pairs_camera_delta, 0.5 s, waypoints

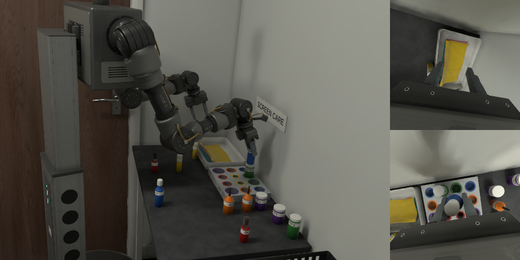R 242 89 1588, 29 86 42, 30 34 -89, 33. L 29 -75 1943, 26 87 42, 93 -34 12, 55. Base. Camera 797, 7 -94 -34

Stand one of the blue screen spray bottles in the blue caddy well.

R: position x=+0 y=-29 z=+83 rotation rx=+0.9 ry=-6.2 rz=-2.1 grip=-5 | L: position x=+0 y=+0 z=+0 | base forward=+0 left=+0 turn_left=+0.0
